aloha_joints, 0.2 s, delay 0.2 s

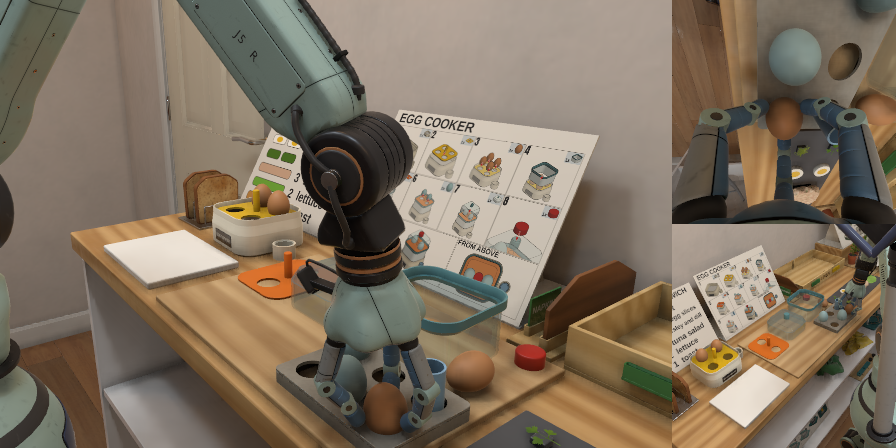R joints 51 22 115 22 35 -45, 304 -340 50, 15 0 -99, 91 -39 14, 42, tips 0 -28 147, 25 15 147, -26 15 147. Torso joints 280. Base. Camera -43 -716 395, 58 76 -30, 80 -60 0
[0.883, 0.376, 2.004, 0.383, 0.614, -0.783, 0.30, 0.000, -0.028, 0.147, 0.025, 0.015, 0.147, -0.026, 0.015, 0.147, 0.280, 0.000, 0.000, 0.000]

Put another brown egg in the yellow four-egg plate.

[0.883, 0.376, 2.003, 0.383, 0.613, -0.783, 0.17, 0.000, -0.019, 0.144, 0.015, 0.009, 0.143, -0.013, 0.008, 0.142, 0.280, 0.000, 0.000, 0.000]
